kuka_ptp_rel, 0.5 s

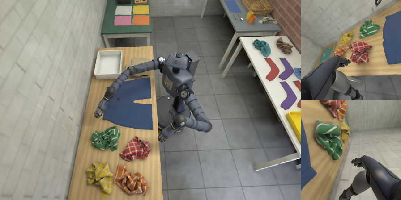R joints 95 8 -86 43 76 -35 -36, 832 -26 153, 70 -18 -69, 41 90 18, 96, tips 15 -12 123, 21 106 124, 4 106 125, -13 107 122, -28 104 102. L joints 41 83 -1 110 85 -95 20, 437 450 194, 0 0 -100, -100 0 0, 96, tips 15 12 123, 21 -106 124, 4 -106 125, -13 -107 122, -28 -104 102. Torso joints 507. Base. Camera 747 785 1423, -25 -47 -85, -88 48 -1

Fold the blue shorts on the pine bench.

R: PTP_REL {A1 1.66, A2 -1.88, A3 -2.17, A4 -5.19, A5 10.99, A6 -12.15, A7 4.22}
L: PTP_REL {A1 -0.12, A2 0.03, A3 0.09, A4 0.04, A5 0.01, A6 0.04, A7 0.03}
